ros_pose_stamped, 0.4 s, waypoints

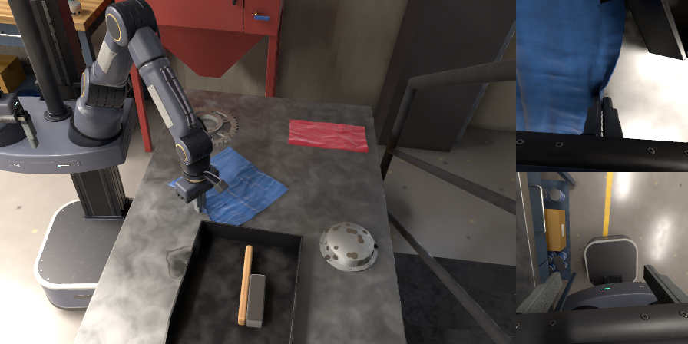R 373 58 245, 0 0 -100, 0 -100 0, 110. L 375 488 13, 0 1 -100, 67 -74 -1, 2. Camera 1137 570 903, -71 7 -70, 5 100 4
right_pose: {position: {x: 0.3726, y: 0.0583, z: 0.2445}, orientation: {x: 1.000, y: 0.000, z: -0.001, w: 0.001}}
right_gripper: {position: 0.1100}
left_pose: {position: {x: 0.3749, y: 0.4876, z: 0.0132}, orientation: {x: -0.934, y: -0.358, z: 0.000, w: 0.004}}
left_gripper: {position: 0.0019}

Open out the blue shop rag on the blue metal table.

right_pose: {position: {x: 0.3728, y: 0.0587, z: 0.2446}, orientation: {x: 1.000, y: 0.000, z: -0.001, w: 0.001}}
left_pose: {position: {x: 0.3724, y: 0.4900, z: 0.0243}, orientation: {x: -0.929, y: -0.356, z: -0.039, w: -0.097}}
left_gripper: {position: 0.0000}
